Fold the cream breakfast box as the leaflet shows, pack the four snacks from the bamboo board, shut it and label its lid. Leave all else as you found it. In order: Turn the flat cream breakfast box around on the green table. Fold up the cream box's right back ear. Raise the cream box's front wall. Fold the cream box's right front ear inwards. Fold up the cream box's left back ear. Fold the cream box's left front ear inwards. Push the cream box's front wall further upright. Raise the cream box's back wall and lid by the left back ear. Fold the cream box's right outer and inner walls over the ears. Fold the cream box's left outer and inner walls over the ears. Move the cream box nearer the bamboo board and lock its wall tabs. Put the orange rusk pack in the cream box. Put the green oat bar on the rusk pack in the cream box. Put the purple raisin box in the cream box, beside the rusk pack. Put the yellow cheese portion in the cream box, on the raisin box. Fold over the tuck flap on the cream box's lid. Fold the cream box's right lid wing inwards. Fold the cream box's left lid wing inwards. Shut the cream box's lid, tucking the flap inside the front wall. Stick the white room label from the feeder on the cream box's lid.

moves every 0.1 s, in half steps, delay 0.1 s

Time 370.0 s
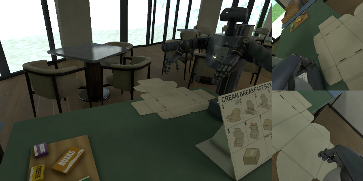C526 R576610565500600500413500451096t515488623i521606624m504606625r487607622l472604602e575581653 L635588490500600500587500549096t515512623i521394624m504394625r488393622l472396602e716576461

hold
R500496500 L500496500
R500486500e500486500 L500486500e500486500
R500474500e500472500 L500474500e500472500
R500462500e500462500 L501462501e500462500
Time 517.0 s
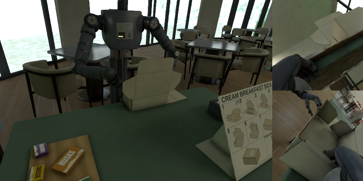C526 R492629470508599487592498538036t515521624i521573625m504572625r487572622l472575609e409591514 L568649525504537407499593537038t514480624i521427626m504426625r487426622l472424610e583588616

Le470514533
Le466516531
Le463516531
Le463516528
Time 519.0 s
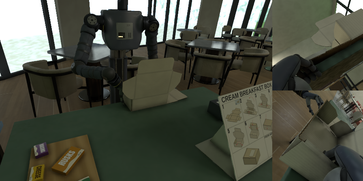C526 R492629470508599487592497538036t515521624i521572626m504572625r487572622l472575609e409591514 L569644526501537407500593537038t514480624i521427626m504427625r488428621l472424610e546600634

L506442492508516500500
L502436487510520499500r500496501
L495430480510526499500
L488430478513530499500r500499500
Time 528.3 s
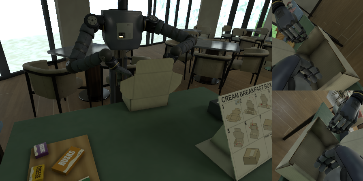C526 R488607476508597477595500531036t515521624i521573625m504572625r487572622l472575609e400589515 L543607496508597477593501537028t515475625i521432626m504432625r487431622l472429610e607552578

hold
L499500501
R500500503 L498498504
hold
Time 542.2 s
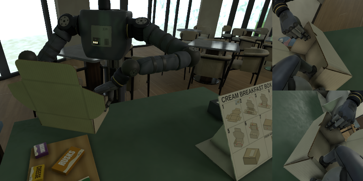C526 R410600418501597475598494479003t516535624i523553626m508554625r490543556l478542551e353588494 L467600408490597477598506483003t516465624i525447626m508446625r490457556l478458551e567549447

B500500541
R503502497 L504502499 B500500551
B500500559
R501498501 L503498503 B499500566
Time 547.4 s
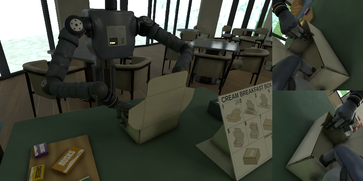C526 R493622409518597481584495554008t515533624i523556626m508556626r490543556l478542551e399590439 L541622441510597476582506557007t515468624i524446627m508445625r490457555l478458551e589561535

Rt500510497i500494497m498493497r500499505l501499504
Rt500511497i499493498r500501498l501501498 Lt500498500i499502499m498503499r500502510l501502508
Rt500509497i499494498 Lt500494499i497509499m498506498r500502508
Rt500506498i499496499m499496498 Lt500492498i497508498r500500502l500500503
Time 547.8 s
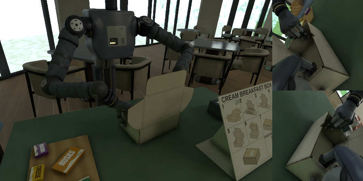C526 R493622409518597482584494553005t515535624i524554625m507555625r490541561l479540556e399590439 L542621441509597476582506557008t515466623i525443625m507444626r490459561l479460555e589561535

Rt500502499i500499499m500499499r500500501l500500501 Lt500498499i501500500m500502499r500498497l500500497
Rt500499500i500501500m500501500 Lt500501500i502495500m501498500r500499496l500499496
Rt500498500i500503500m500503500 Lt500503500i502493500m501496500r500499497
Rt500497500i500504500m500504500 Lt500504500i501493500m501496500l500499498
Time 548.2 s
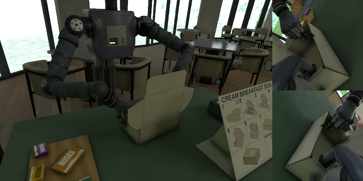C526 R493622409518597482584494553008t515533624i524556626m507556626r490541561l479540556e399590439 L542621441509597477582506557009t515467623i526443626m507443626r490458559l478460554e589561535

Rt500496500i500505500m500505500 Lt500505500i501494500m501495500
Rt500489500i500513500m500513500r500500502l500500502 Lt500506500i499493500m500490499r500501502l500500501
Rt500482500i500519500m500520500r500500503 Lt500503501i498495500r500500504l500500503
Rt500476500i500523500m500522500r499500505 Lm499495500r500502508l501502505
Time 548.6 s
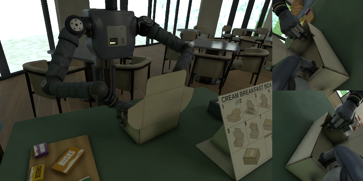C526 R493621409518597482584494553025t515526624i524565626m507566625r490541561l479540557e399590439 L542622441509597477582506557023t515473624i526434625m508435625r490458558l478459553e589561535

Rt500473500i500527500m500526500l500500501 Lm499499500
Rt500480500i500523500m500522500r500500505 Li499500500r500501506l501501503
Rt500488500r500500505l500499501 Lr500501507
Rr500500505 Lr500501507l500500502
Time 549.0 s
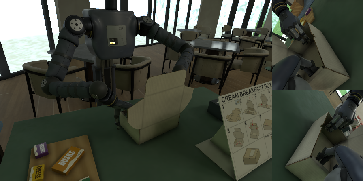C526 R493621409518597482584494553085t515497624i524597626m507596626r490540564l478540559e399590439 L542621441509597476582506557026t515473624i524432626m507432625r490460564l479461558e589561536

Rr500500505 Lt500501500
Lr499499505
R501506499 L500506497r499499505
R501502499 L499502499503498500500
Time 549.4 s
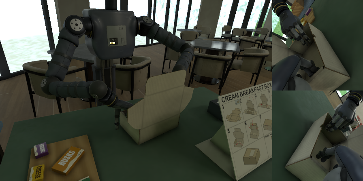C526 R493621409518597482584494553090t515494625i524599626m507599626r490540566l478539560e398590439 L542621441509597476582507557026t515474625i524433625m507432625r490461567l478461560e589561536

R501490501501502501500 L499490499r500498504
R501476501500504503500e503500497 L500476500503496497500r500498502
R497456500500508503500r501500500 L500458503501494499500r500498499
R492444500500512503500r500500498 L500444508500492500500r500499497
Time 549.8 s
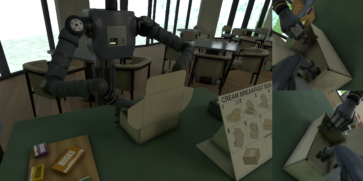C526 R493616409516597482586495550090t515494625i524599626m507599626r490540569l478539560e399590438 L542616441511597478580505560027t515474624i524433625m507432625r490459570l478461560e590559536

R479440489501516504500r500500497 L504444513498492504500
R469444475503520503500 L506450519495492513500r500500498
R454452455506524503500 L511462527489492521500r500500498e512476554
R440458443508528503500r500500499 L517470536486494526500r500501498
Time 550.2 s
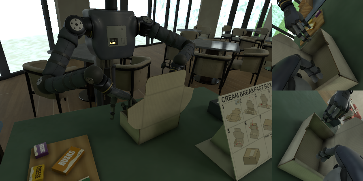C526 R486604404511598482593496537090t515494625i524599626m507599626r490540567l478539559e395585435 L543605445504597474575514564027t515474624i524433625m507432625r490459568l478461560e593554544

R431462433510532502500 L521476541484494530500
R428468430510532502500 L519478542482494533500
R427480429510532502500e468480497 L519480542480494534500
R427494429510534502500e472484502 L521480541482494533500
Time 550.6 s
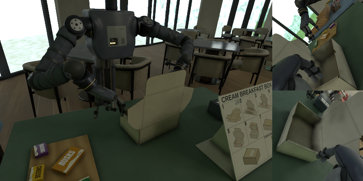C526 R471597389506599487599496514090t515494625i524599626m507599626r490540566l478539559e387580433 L546600454483591461566540564027t515474624i524433625m507432625r490460566l478461560e592551561

R428514430511534503500e473488506 L521482541482494533500
R430530429511534503500 L521482541483492535500
R430544429508532503500 L519482542483494535500
R428548430508532503500 L517482539482494533500
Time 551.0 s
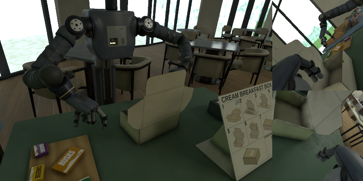C526 R455603374502600494599497489090t515494625i524599626m507599626r490540566l478539559e382578434 L550595462465578449551562560027t515474624i524433625m507432625r490460566l478461560e588552575

R429550432508532503500 L513488526486496523500
R435546435508532503500 L505496512494498511500
R459530459504520502500 L500500503
R487510485
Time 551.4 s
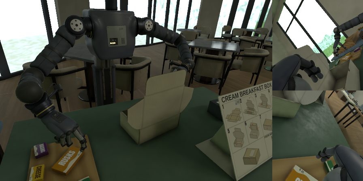C526 R442612362500600500595500468090t515494625i524599626m507599626r490540566l478539559e381577434 L551593466458571443542571557027t515474624i524433625m507432625r490460566l478461560e586553580

R500500500500500500500
hold
L500500500
hold
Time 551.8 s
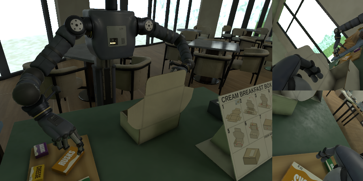C526 R442612362500600500595500468090t515494625i524599626m507599626r490540566l478539559e381577434 L551593466458571443542571557027t515474624i524433625m507432625r490460566l478461560e586553580

hold
hold
R501498499
R501498499
hold
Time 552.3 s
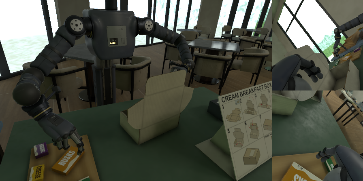C526 R443612362500600500595500468090t515494625i524599626m507599626r490540566l478539559e381577434 L551593466458571443542571557027t515474624i524433625m507432625r490460566l478461560e586553580

hold
R499526501t500504500i500496500m500496500
R500552503
R501558501t500504500i500496500m500496500
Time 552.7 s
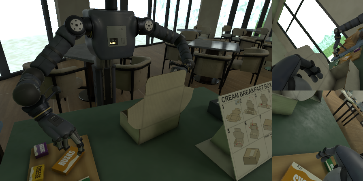C526 R442615362500600500595500468086t515496625i524597626m507597626r490540566l478539559e382579435 L551593466458571443542571557027t515474624i524433625m507432625r490460566l478461560e586553580

R500548500t500503500i500497500m500496500
R500540500t500504500i500496500m500495500
R501532501
R500518500t500503500i500497500m500495500
